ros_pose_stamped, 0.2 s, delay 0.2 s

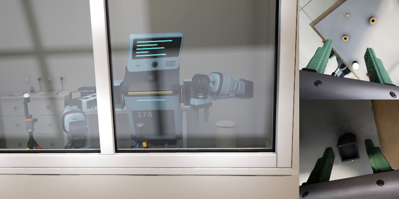R 650 -296 58, -1 0 -100, -11 -99 0, 54. L 432 287 235, 0 0 -100, 68 -74 0, 56. Base. Camera 2051 221 643, -98 -12 -17, -11 99 -4
right_pose: {position: {x: 0.6501, y: -0.2958, z: 0.0576}, orientation: {x: -0.999, y: 0.053, z: 0.004, w: 0.000}}
right_gripper: {position: 0.0535}
left_pose: {position: {x: 0.4321, y: 0.2866, z: 0.2352}, orientation: {x: -0.932, y: -0.363, z: 0.001, w: 0.002}}
left_gripper: {position: 0.0557}
base: {forward: 0.0000, left: 0.0000, turn_left: 0.000}

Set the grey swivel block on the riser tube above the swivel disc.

right_pose: {position: {x: 0.6502, y: -0.2957, z: 0.0578}, orientation: {x: -0.999, y: 0.052, z: 0.004, w: 0.000}}
right_gripper: {position: 0.0126}
left_pose: {position: {x: 0.4319, y: 0.2866, z: 0.2353}, orientation: {x: -0.932, y: -0.363, z: 0.001, w: 0.002}}
